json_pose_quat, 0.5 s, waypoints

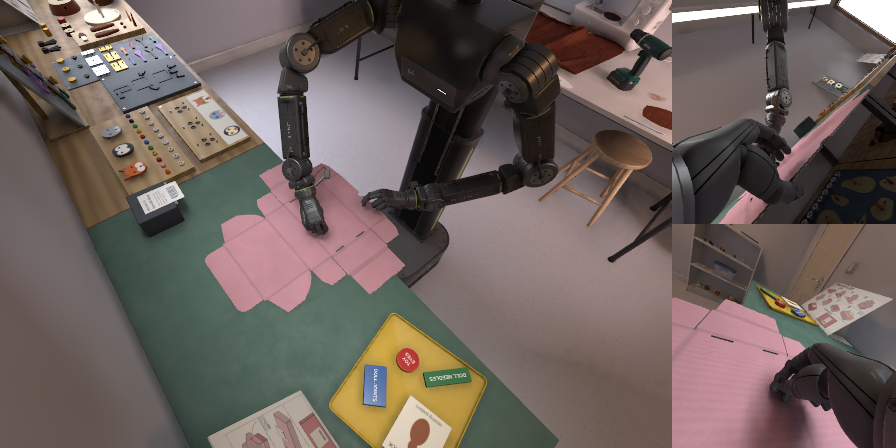R 507 37 791, -12 26 -96, 45 87 18, 0, tips 13 48 102, 21 40 103, 4 36 99, -9 35 50, -18 34 45. L 331 54 791, 61 -42 -67, -55 38 -74, 36, tips 13 -15 105, 20 -63 106, 5 -63 105, -8 -34 56, -18 -33 50. Base. Camera 846 465 1629, -38 -42 -83, -77 63 4
{"right": {"position": [0.507, 0.037, 0.791], "rotation": [0.087, -0.225, -0.964, -0.113], "gripper": 0.000, "thumb": [0.013, 0.048, 0.102], "index": [0.021, 0.040, 0.103], "middle": [0.004, 0.036, 0.099], "ring": [-0.009, 0.035, 0.050], "little": [-0.018, 0.034, 0.045]}, "left": {"position": [0.331, 0.054, 0.791], "rotation": [0.191, -0.423, 0.809, -0.360], "gripper": 0.036, "thumb": [0.013, -0.015, 0.105], "index": [0.020, -0.063, 0.106], "middle": [0.005, -0.063, 0.105], "ring": [-0.008, -0.034, 0.056], "little": [-0.018, -0.033, 0.050]}, "base": [0.000, 0.000, 0.000]}

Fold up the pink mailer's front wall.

{"right": {"position": [0.507, 0.037, 0.787], "rotation": [0.088, -0.225, -0.964, -0.112], "thumb": [0.016, 0.064, 0.090], "index": [0.016, 0.028, 0.099], "middle": [0.004, 0.030, 0.098], "ring": [-0.009, 0.036, 0.048], "little": [-0.018, 0.035, 0.043]}, "left": {"position": [0.368, 0.050, 0.846], "rotation": [0.145, -0.446, 0.839, -0.276], "gripper": 0.026, "thumb": [0.012, -0.017, 0.104], "index": [0.020, -0.064, 0.105], "middle": [0.005, -0.062, 0.105], "little": [-0.017, -0.032, 0.050]}}
